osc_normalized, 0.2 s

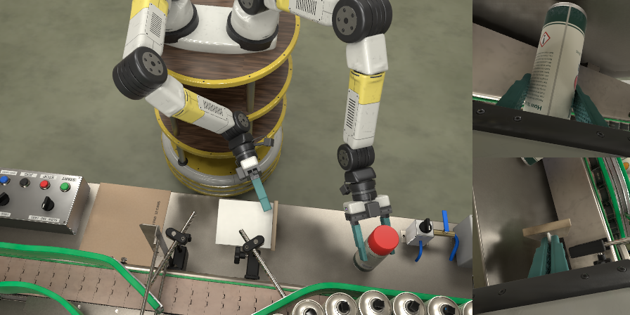R 644 236 83, 84 46 -28, 34 -4 94, 3. L 760 534 131, 83 31 -47, -35 94 0, 65. Camera 1149 208 1240, -49 -6 -87, -12 99 0

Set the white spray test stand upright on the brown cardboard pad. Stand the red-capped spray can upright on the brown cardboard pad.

[-0.114, -0.046, 0.056, -0.187, -0.029, 0.027, 1.00, -0.115, -0.027, 0.059, 0.000, 0.000, 0.000, 0.00]
